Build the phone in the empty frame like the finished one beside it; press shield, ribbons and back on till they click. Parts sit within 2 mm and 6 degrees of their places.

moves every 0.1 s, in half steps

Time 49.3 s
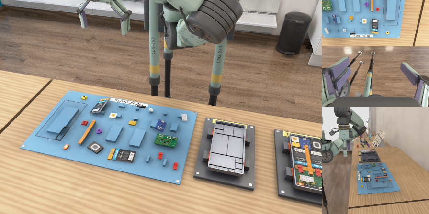C540 R457587442500600500403500525120e529559398

R500500500500500500460
R503502493500500500460
R509506484500500500460
R519512465500500500460
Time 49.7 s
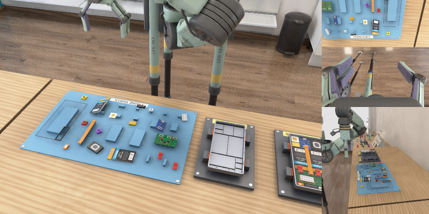C540 R458588439500600500403500525106e530560397

R530518447
R538524429e559548488
R547530412e582538503
R552534405e599522522
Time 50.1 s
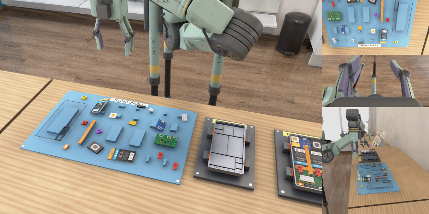C540 R467593424500600500403500525077e542569396

R552534405e602502540
R550532408e586506537
R547528412e571504536
R539526424e553504530
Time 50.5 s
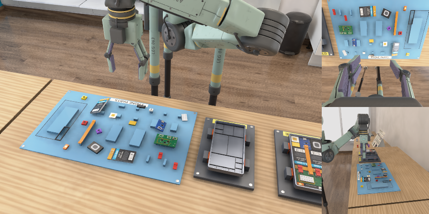C540 R477600405500600501403500525077e560571403

R532520438e537508519
R520514459
R513508475
R506504489
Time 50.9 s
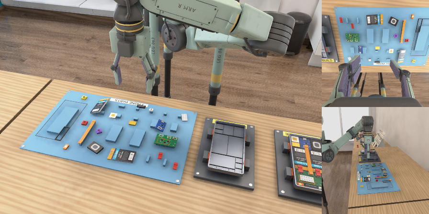C540 R481603397500600500403500525077e566573405

R503502495
hold
hold
hold
R489506506498490500500
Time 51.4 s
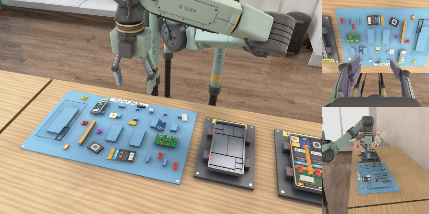C540 R482603397500600500403500525077e566574405

R476514511494480501500
R464520516490466502500
R457526519486452501500
R454530524484440499500e461456500
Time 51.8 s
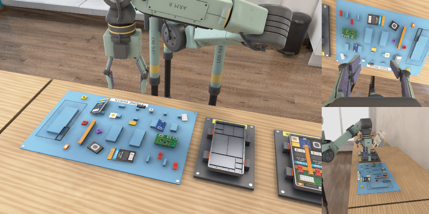C540 R475607400500600493400500502077e563568406

R452530524481434498500e444464487
R452528523481430498500e427482473
R454528524483430495500e413492465
R456528524484430491500e403494465
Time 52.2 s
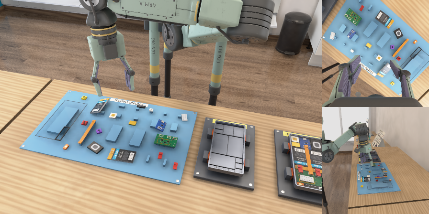C540 R465613405510598482411500454077e548563401

R456526524483430489500e394490473
R452528524485430487500e386498475
R450530527487430486500e386494485
R450534527491434486500e393494496
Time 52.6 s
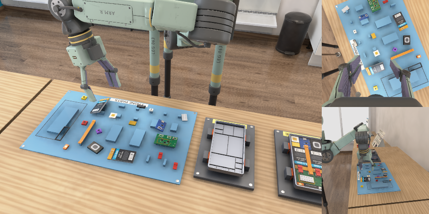C540 R455620410529594482445501417077e524561396

R454538526491442488500e404518490
R468546521494462493500e435536483
R486548511497484497500
R502534502500496500500
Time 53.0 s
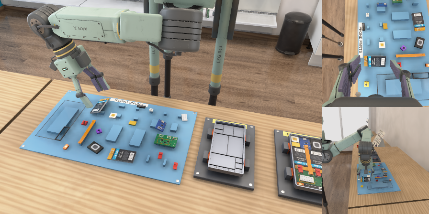C540 R448629414540591488471500404077e510566394

R506520499
R504510499
R502506500
hold
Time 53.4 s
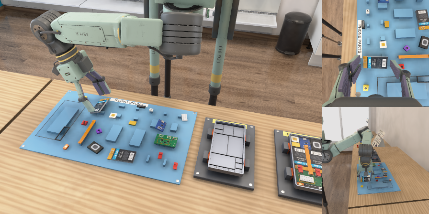C540 R449631414540591488471500404077e510567393

hold
hold
R504506499
R506512499502502502500
R506514499
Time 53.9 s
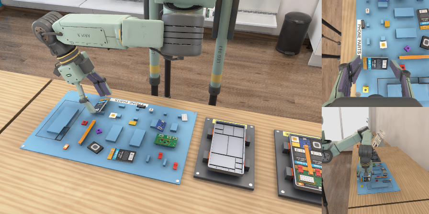C540 R450633414539591488471500404077e511568392

R506512499
R504508499
R502504500
R500502500
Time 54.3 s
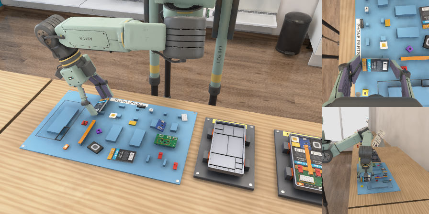C540 R451635413539591489470501404077e512569392

R500502500500500500491
hold
hold
hold
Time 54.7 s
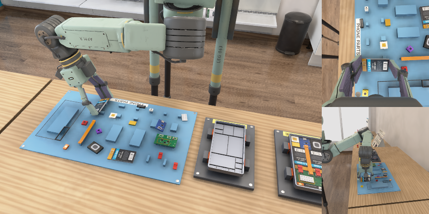C540 R451635413539591489470501404070e512569392

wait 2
R500492500
R500482500
R504462499
R513446493500494500500
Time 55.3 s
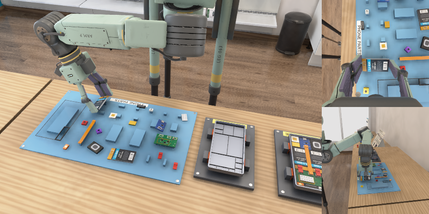C540 R451631413539592489470501405070e513567393

R546454478501468504500
R582474462502440508500
R597490455500424510500
R590498461498422511500
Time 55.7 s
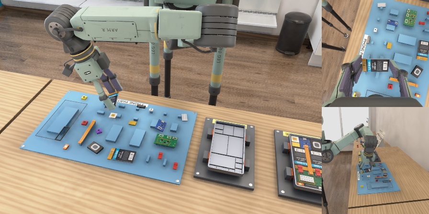C540 R465624407535594503506500400069e533564396

R580500465498422509500e616510529
R576500465498420509500e612532525
R573502466496422509500e606528535
R569502467493424508500
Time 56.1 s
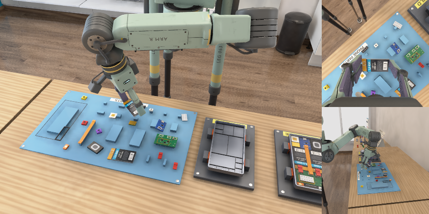C540 R481624400522596518560501420069e557568403

R567498467491424506500
R569498467491422504500e585512556
R565500470491424504500e576526549
R567502467491422504500e572518558
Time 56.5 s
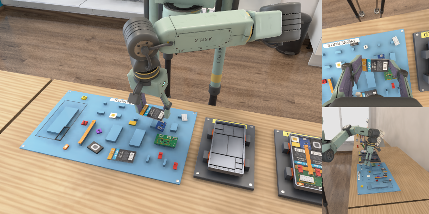C540 R496624393507598520594501465069e575570415

R565500468490424502500
R565500468489424498500e552502561
R568500465489422498500e551516557
R568500465489424496500e540506555
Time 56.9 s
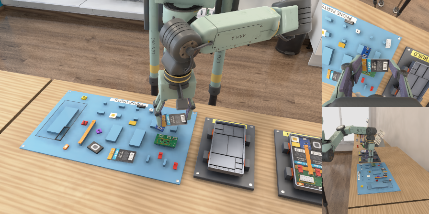C540 R510624386497599513598501520069e587572428

R572500464489422494500e534500556
R572500464491422494500e532510546
R578500463491422494500e526504546
R582500462492424491500e517492543
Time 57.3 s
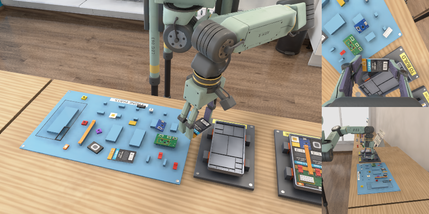C540 R525624379496600504572501570069e593573438

R587500459494426491500e516506529
R585500459494432491500e514512519
R573506466496450493500
R556510474499470494500
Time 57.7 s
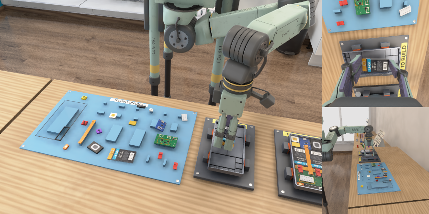C540 R543625371501600499531501595069e596574443

R531512483499486496500
R513514493
R500510500
R498506500500500500500
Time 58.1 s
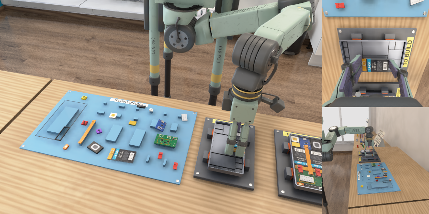C540 R547627369502600499525501597069e596574444

hold
hold
hold
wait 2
R498504502500500502500
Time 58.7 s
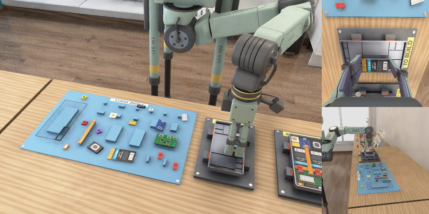C540 R547628369502600499525500597069e596574444

R498506502
R498510500500500502500
R500510500
R500508500
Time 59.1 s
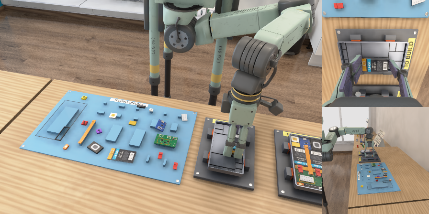C540 R547630369501600499525501597069e597576444

hold
R500502500
hold
hold
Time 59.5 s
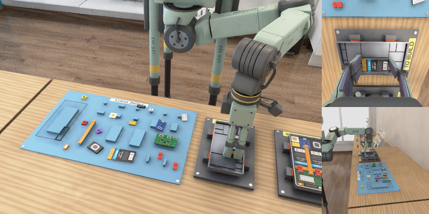C540 R547630369501600499525501597069e597576444

hold
R500500500500500500505
hold
hold
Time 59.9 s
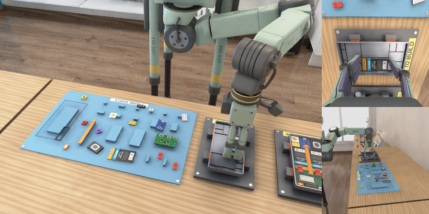C540 R547630369501600499525501597075e597576444

hold
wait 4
R500490500
R494478501500502500500
R475470509500508500500
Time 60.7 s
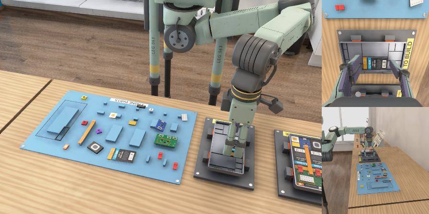C540 R546627369501600499526501597075e597575444

R451470521500520500460
R425482530500538500460
R404494537500558500460
R400500538500568500461
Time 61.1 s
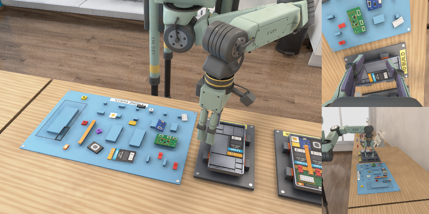C540 R529624376501600498555501583054e594573440

R404500539502572502500e479516447
R409500536502570502500
R411502535502572502500
R413500535500572500500
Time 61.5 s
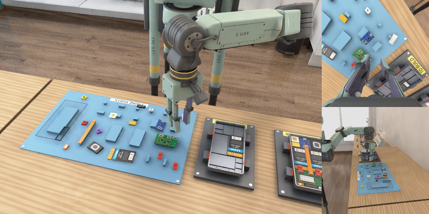C540 R510624383500600499590500545028e589575428

R411500535500572500500
R405500536502570502500
R404502537502568502500
R405502536500562502500
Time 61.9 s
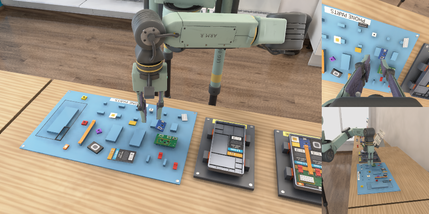C540 R490624391500600500600500495028e578576415

R413506535500550500500e436506440
R436520526500532500500
R464534514
R487532505500502502500
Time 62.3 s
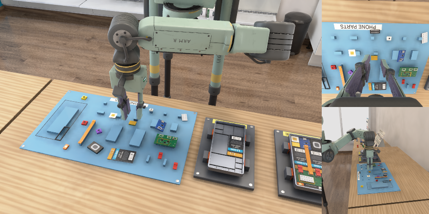C540 R478629395501600500597499476028e568577405

R497520503
R500510500
R500506500
hold
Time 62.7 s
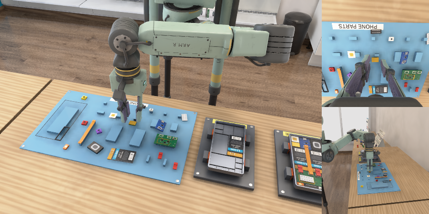C540 R478631395500600500597500476028e568579404

hold
hold
R500508498500498500500
R500518498500494500500
R498520500
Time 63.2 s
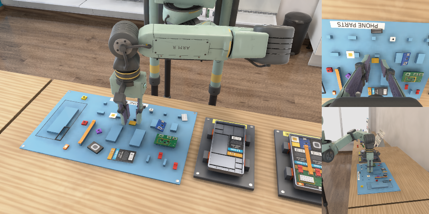C540 R478634395500600500598500478028e568579404

R498516500
R500510500
R502506500
hold
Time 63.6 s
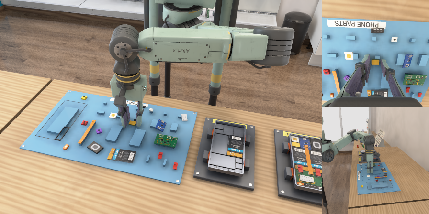C540 R478636395500600500598500478028e568580404

R500500500
R500498500500500500491
hold
R500500500
hold
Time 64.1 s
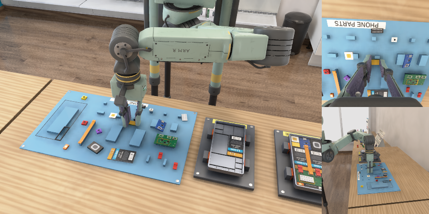C540 R478635395500600500598500478021e568580404

hold
hold
R500494500
R500486500
R502466500
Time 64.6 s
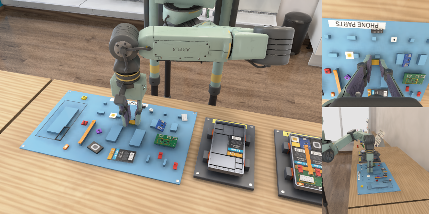C540 R478634395500600500598500478021e568579404

R511450496
R545450490
R582464483
R606482478500502500500e578530559
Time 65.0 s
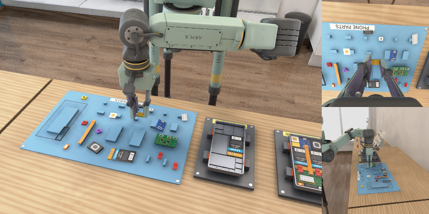C540 R487625393500600500598500478021e575578411

R607494475e576518572
R609500475e571500583
R612500476500502498500e564506582
R612502476e557504584
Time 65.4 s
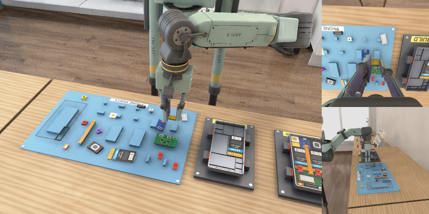C540 R510624389499600500597500477021e590581427

R607502475500504498500e546496582
R601500477e535502568
R594500480e528498564
R578508483e518486556
